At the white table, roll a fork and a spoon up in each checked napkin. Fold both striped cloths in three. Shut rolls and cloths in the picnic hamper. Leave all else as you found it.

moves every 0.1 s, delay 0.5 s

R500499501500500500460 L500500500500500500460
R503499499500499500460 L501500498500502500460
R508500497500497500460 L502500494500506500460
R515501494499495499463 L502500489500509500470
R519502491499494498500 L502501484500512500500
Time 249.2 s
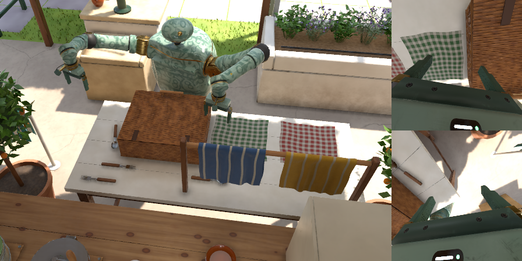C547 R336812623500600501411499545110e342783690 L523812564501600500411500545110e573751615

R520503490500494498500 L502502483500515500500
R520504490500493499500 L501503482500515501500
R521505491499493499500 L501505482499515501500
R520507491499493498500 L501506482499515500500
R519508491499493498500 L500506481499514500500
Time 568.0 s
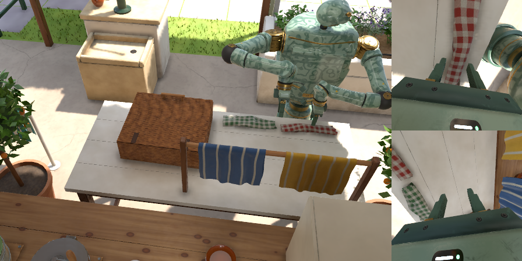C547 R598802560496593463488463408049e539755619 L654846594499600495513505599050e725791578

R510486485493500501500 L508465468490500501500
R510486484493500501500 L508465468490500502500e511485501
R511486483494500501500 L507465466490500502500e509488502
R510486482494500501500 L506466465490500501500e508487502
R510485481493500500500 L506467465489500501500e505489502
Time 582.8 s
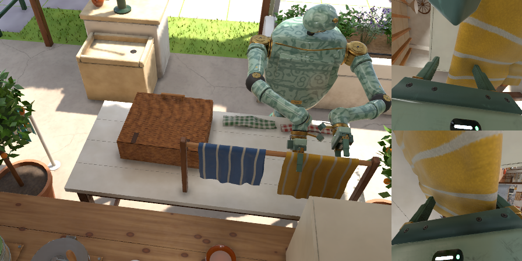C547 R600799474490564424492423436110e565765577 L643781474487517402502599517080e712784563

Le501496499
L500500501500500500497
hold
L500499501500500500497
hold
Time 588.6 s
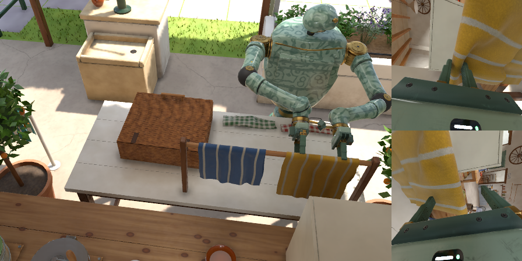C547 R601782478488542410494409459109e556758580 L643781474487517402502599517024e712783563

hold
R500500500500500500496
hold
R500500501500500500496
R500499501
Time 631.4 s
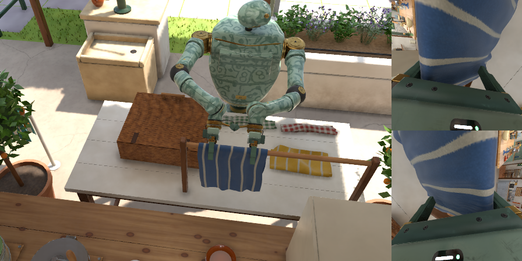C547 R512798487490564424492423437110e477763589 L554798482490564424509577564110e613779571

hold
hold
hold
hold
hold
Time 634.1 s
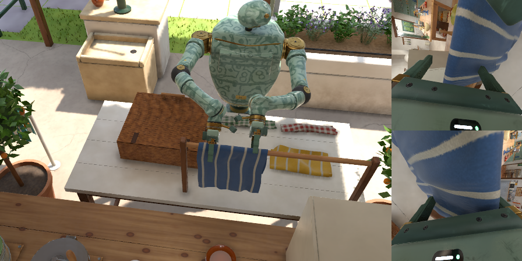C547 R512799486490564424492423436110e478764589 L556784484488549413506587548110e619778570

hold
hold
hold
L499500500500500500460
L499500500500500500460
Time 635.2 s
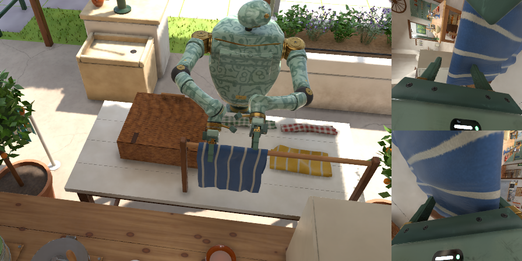C547 R512799486490564424492423436110e478764589 L556782485487539409505592539059e622781571

L500500500500500500496
hold
L500500501500500500496
hold
hold
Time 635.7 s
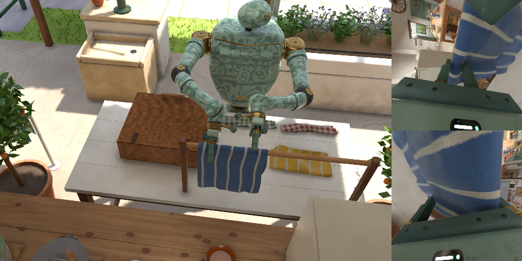C547 R512799486490564424492423436110e478764589 L556781485487539409505592539029e622781571

hold
L500500500500500500496
hold
hold
R501495498499500499500
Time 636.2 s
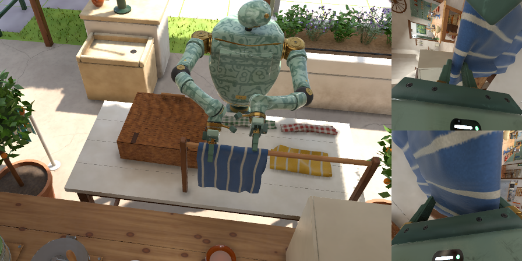C547 R512799486490564424492423436110e478764589 L556781485487539409505592539024e622781571

R501488496498500500500
R502478500494500501500
R503472506491500501500
R503471510489500501500
R503474511489500501500
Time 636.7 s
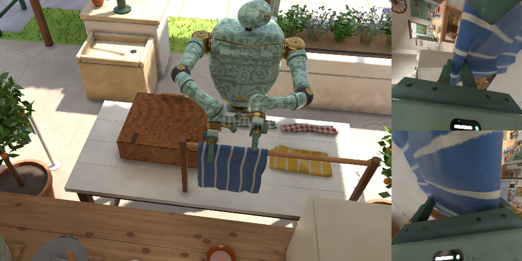C547 R512799486490564424492423436110e478764589 L556781485487539409505592538024e622781571

R502480508489500501500
R501487505490500501500
R501494502492500501500e495495503
R501497501495500501500e499489502
hold
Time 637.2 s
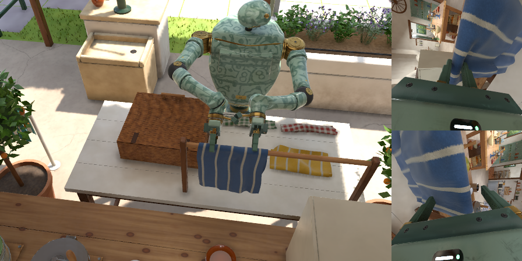C547 R513786488489553416493415448110e474760590 L556781485487539409505592539024e623781571

R500500500499500500500
R499501500
hold
R500499501500500500460
R500499500500500500460
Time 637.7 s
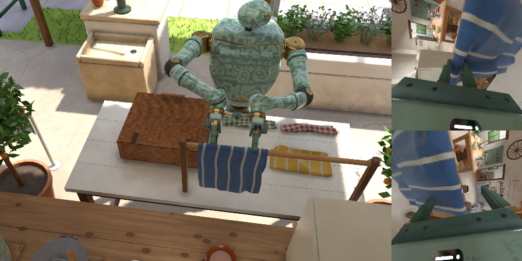C547 R514781490489539409495408461110e470757592 L556781485487539409505592539024e623781571

R500500500500500500460
R500500500500500500460
R500500501500500500470
hold
hold
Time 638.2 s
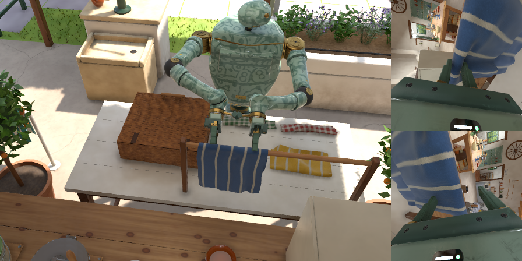C547 R514781490489539409495408462083e470757593 L556781485487539409505592539024e623781571

hold
R500500500500500500496
hold
R500500500501500500496
hold
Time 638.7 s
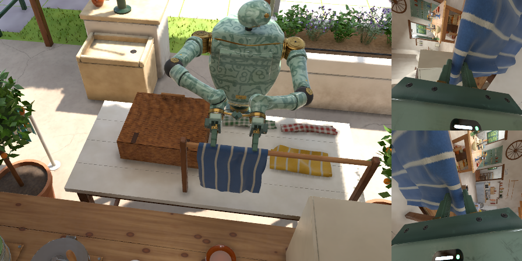C547 R514781490489539409495408461028e470757593 L556781485487539409505592539024e623781571

R500500500500501500496
hold
hold
hold
hold
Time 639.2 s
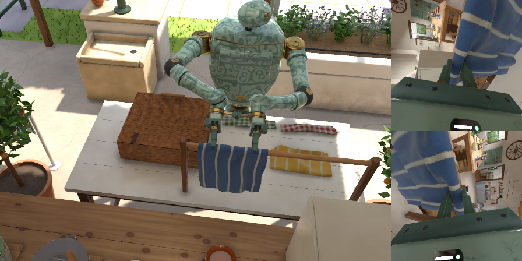C547 R514781490489539409495408461024e470757593 L556781485487539409505592538024e623781571

hold
hold
hold
hold
hold
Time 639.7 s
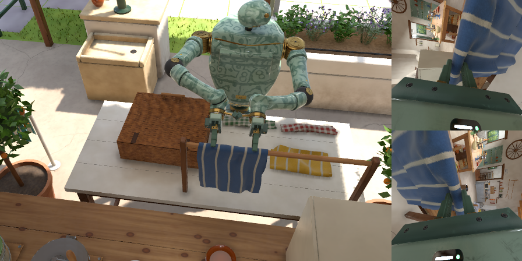C547 R514781490488539409495408461024e470757592 L556781485487539409505592538024e623781571

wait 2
R500500501500500500504 L501500501500500500504
R500500502 L501499502
R501499503 L501499503
R501499504 L501498503
L501498504
R501498504
R501498505 L501498504
R501498505500500499500
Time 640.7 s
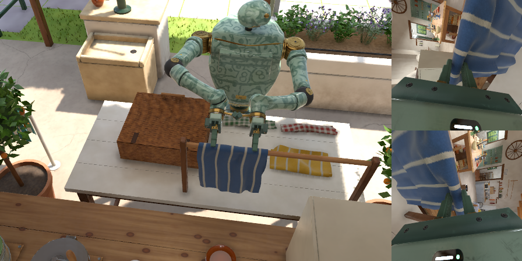C547 R514781490488539409495408462023e470757593 L556781485487539409505592538024e623781571

L501498505
R501498506
L501497506
Re499496501
R501498507
L501497506
R501497507 L501497507
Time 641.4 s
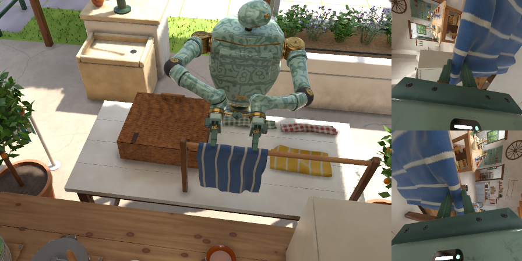C547 R514781490488539409495408461024e470756593 L556781485487539409505592538024e623781571

hold
R501497507 L501497507
L501497507
R502497507
L501497507
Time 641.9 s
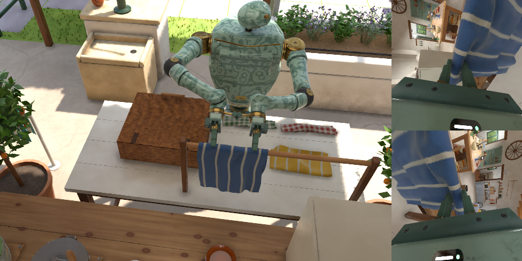C547 R514781490488539409495408462023e469755593 L556781485487539409505592538024e623781571

R501498507
R501498506
R500499503501500500504 L500499502500499500504
R500500500501500500504 L500500499500499500504
L500500500500500500504
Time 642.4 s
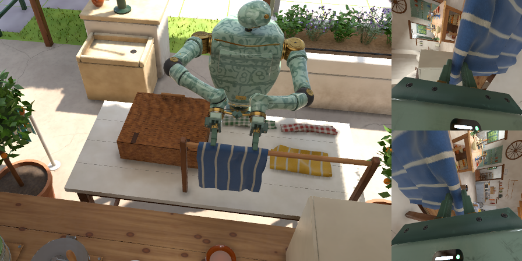C547 R514781490488539409495408461023e469755593 L556781486487539409505592538024e623781571

L500500500500500500504
L500500499500500500504
R500500500500500500504 L500500498500500500504
R500500500500500500504 L501500499500500500504
R500500499499500500504 L500500499500500500504
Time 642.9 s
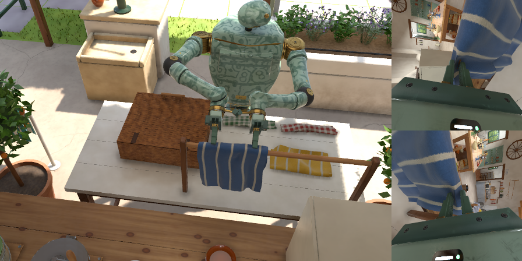C547 R514780493488540409495408461018e469755594 L556780488488539409505592538011e624782571

R500499499499500500504
R500499499500500500504 L501501499500500500504
R500499499500500500504
L501500500
R500499500 L501500500501500500500
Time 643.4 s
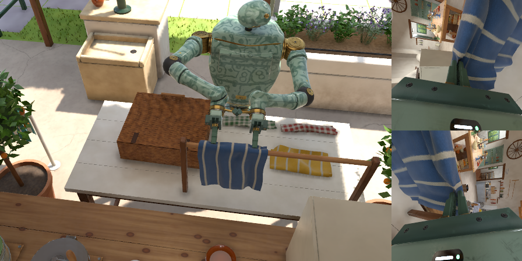C547 R514780493488540409494408460004e468755594 L556780489488539409505592538003e624782571

L500500500
hold
R500499501
L500500501
hold
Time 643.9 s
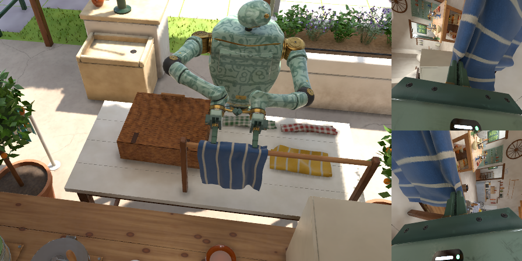C547 R514780493488539409494408461002e468754594 L556780489488538409505592538003e624782571

R501499502e500496501 L501499501
Re500496501
hold
R500500501 L500500501
hold
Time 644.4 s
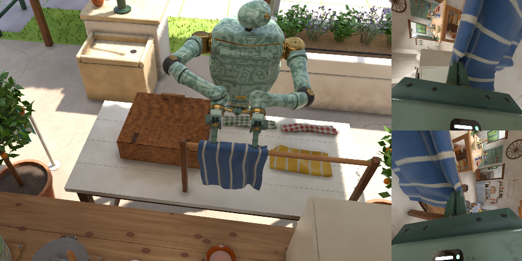C547 R514780493488539409494408461002e468754594 L556780489488539409505592539003e624782571

R500499502 L500499502
hold
L500499502
R500499501
hold
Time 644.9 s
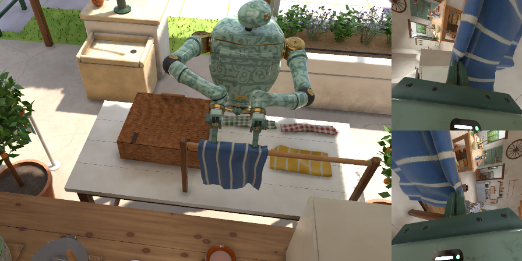C547 R514779494488539409494408461002e468753594 L557780489488539409505592539003e624782571

R500499502 L501499501
R500499502 L501499502
hold
hold
hold
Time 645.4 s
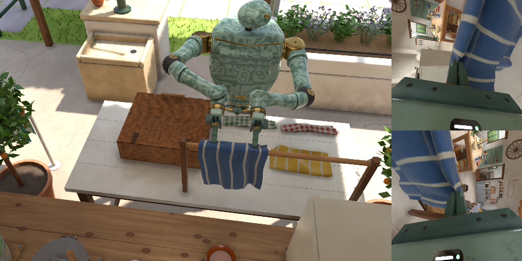C547 R514779494488539409494408461002e468753594 L557779490488539409505592539003e624782571

hold
hold
hold
hold
hold
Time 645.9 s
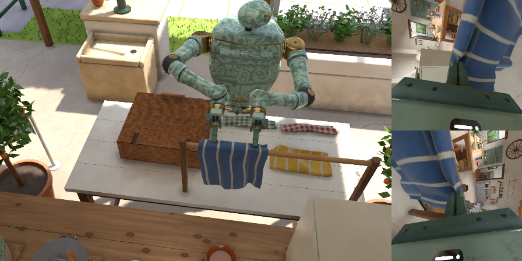C547 R514779495488539409494408461002e468753594 L557779490488539409505592539003e625782571

hold
hold
hold
hold
hold
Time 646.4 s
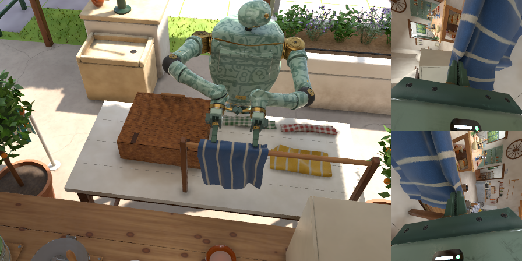C547 R514779495488539409494408461002e468753594 L557779490488539409505592539003e625782571

hold
hold
hold
R501498503 L500498502
R501496506501500500500 L500496505
R501495509 L501494508
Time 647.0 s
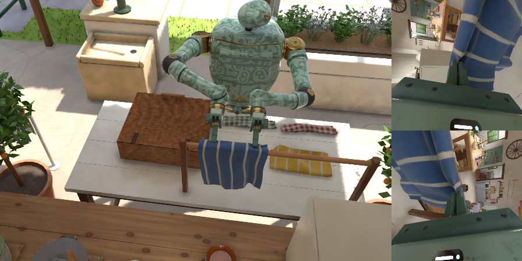C547 R514779495488539409494408461002e468753594 L557779490488539409505592539003e625782571

R501494511501500500500 L501494509501500499500
R501493511502500500500 L501494509e503495499
R502493510 L500493509
R502495508 L500495507
R501497505 L501496505
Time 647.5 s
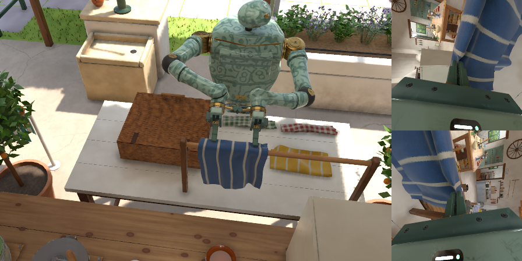C547 R515779496488540409494408461002e467752595 L557779491488539409505592539003e625782571

R500499503501499500500
hold
R500499501500500500500 L500500500
hold
hold
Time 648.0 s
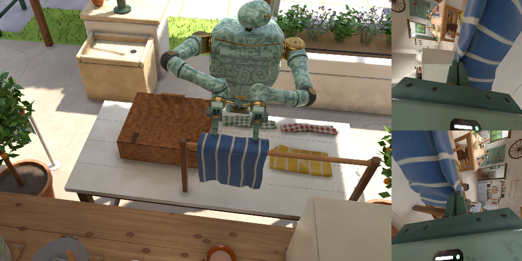C547 R515775501488542410494409459002e465749596 L557775495488540409505592540002e626781571

hold
hold
hold
R501492506501500500500 L501492507501501500500
R502484512e499483506 L502484513502501500500
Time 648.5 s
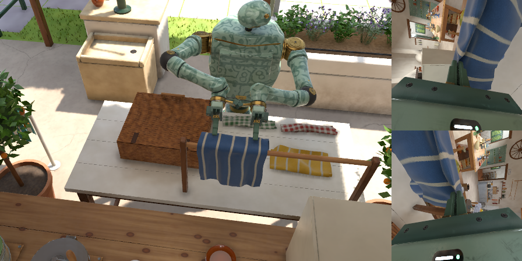C547 R515775501489542410494409458002e465749597 L557775495488540409505592540002e626781571

R504475518503500500500e499478508 L503475518502500500500
R505469520504501500500 L504469520503500499500
R504466518504501500500 L504466518503500499500
R505465515503500500500 L504465515503500500500
R505463512503500500500 L504463512503500500500
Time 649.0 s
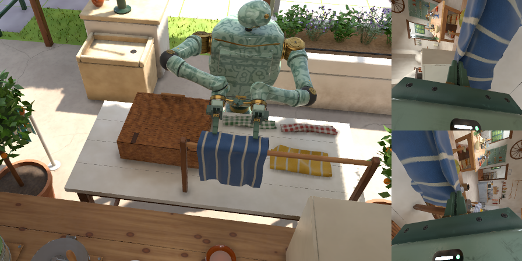C547 R516773503489543410494410457002e465748597 L557773497488541410506591541002e626780571

R504462510503500500500 L504462511503500499500
R504462509502500500500 L505462510503500499500
R505462509502500500500 L505462509502500500500
R506463509502500500500 L505462509502500500500
R506463510502500500500 L506462510503500500500
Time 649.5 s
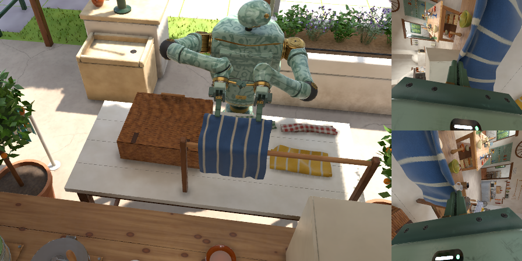C547 R518756512488548413494412452002e465737601 L560756506488546412506589545002e625772570

R506462509502500500500e514479509 L505462510
R506461509e516479509 L506462509502500500500
R507463510501500500500e516482508 L507463510503500499500
R508466512502500500500e516483509 L508465513503500499500
R511477521503500500500 L511476521503500500500
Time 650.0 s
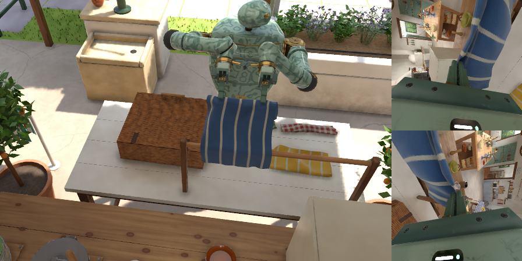C547 R521735516488552416493415448002e470726605 L562735511488551415507586550002e621758570

R514488530504500501500 L514488530504500500500e519481507
R515497535505500502500 L515496535504500499500e531477510
R513504537506500502500 L514503537505500499500e536475514
R509512536506500502500 L511513537506500499500
R505519533507501502500 L507521534506500499500
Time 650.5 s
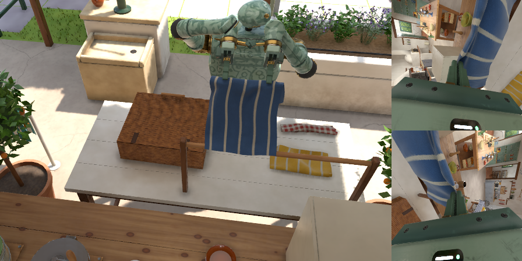C547 R524717521488555417493417445002e479716609 L565718516489555417508584554002e618742574

R503526528507501502500 L504529528506500499500
R503532524506501501500 L504534524506500499500
R503535521505500501500 L504536521505500499500
R502535520505500501500 L503536520505500500500
R502535518506501501500 L502536519505500500500e512509499
